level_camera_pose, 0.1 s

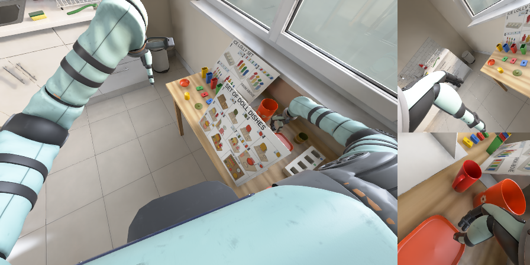R 435 666 416, 19 89 -41, -37 45 81, 13, tips 13 26 104, 17 52 105, 4 52 106. L -156 301 408, 0 100 0, 33 0 -94, 81, tips 13 10 103, 18 -89 104, 3 -89 105. Base. Camera 727, 1 86 51, 100 -2 0
R609667354519589459463545581013t500500500i500500500m500500500 L461575352500600500533500406081t500500500i500500500m500500500 B500500500

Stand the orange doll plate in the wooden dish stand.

R609668354519589459463545581013t500499500
